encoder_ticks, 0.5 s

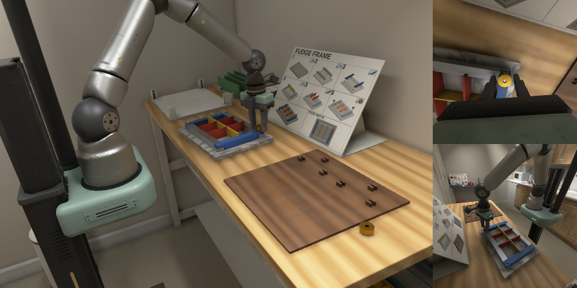R joints -36 41 -35 104 32 46 144, 549 83 59, 0 0 -100, 34 -94 0, 38. Torso joints 542. Camera 32 -884 513, 31 85 -42, 91 -39 -12
1641,2512,1645,3227,2409,2569,3690,38,542

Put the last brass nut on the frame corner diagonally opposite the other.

1755,2445,1698,3248,2322,2571,3356,44,542
